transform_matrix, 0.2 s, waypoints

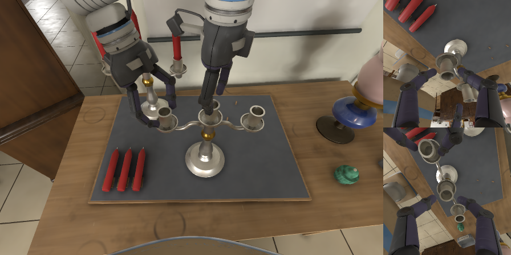R 352 -49 279, 0 0 -100, 90 -44 0, 42, tips 0 -30 146, 0 29 147. L 355 58 235, -17 -32 -93, 84 -54 3, 42, tips 0 30 146, 0 -29 146. Base. Head -1 54. Camera 100 1 529, 59 -1 -81, -1 -100 0
right matrix: 0.442 0.897 -0.003 0.352 0.897 -0.442 -0.003 -0.049 -0.004 -0.001 -1.000 0.279; gripper: 0.042; thumb: 0.000 -0.030 0.146; index: 0.000 0.029 0.147
left matrix: 0.515 0.840 -0.171 0.355 0.776 -0.541 -0.324 0.058 -0.364 0.034 -0.931 0.235; gripper: 0.042; thumb: 0.000 0.030 0.146; index: 0.000 -0.029 0.146
base: 0.000 0.000 0.000
head: -0.012 0.937

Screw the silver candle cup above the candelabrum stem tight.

right matrix: 0.419 0.908 0.001 0.353 0.908 -0.419 0.002 -0.043 0.002 0.000 -1.000 0.266; index: 0.000 0.028 0.147
left matrix: 0.386 0.905 -0.180 0.354 0.810 -0.426 -0.403 0.059 -0.442 0.009 -0.897 0.235
